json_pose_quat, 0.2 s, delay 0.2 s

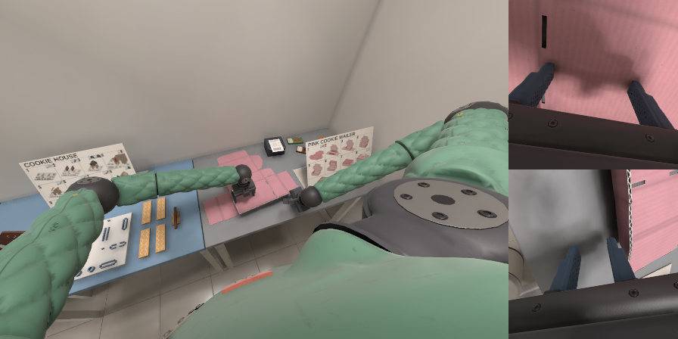R 413 -430 35, 44 -3 -90, 90 -7 44, 35. L 566 -226 15, 0 0 -100, -8 -100 0, 96. Base. Head -29 50. Camera 121 -43 830, 56 -31 -77, -49 -87 0
{"right": {"position": [0.413, -0.430, 0.035], "rotation": [0.166, 0.714, 0.663, 0.153], "gripper": 0.035}, "left": {"position": [0.566, -0.226, 0.015], "rotation": [0.000, 0.999, -0.039, 0.001], "gripper": 0.096}, "base": [0.000, 0.000, 0.000], "head": [-0.507, 0.874]}

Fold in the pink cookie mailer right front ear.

{"right": {"position": [0.467, -0.414, 0.048], "rotation": [0.127, 0.722, 0.662, 0.156], "gripper": 0.072}, "left": {"position": [0.567, -0.225, -0.001], "rotation": [0.000, 0.999, -0.039, 0.000]}, "base": [0.000, 0.000, -0.001]}
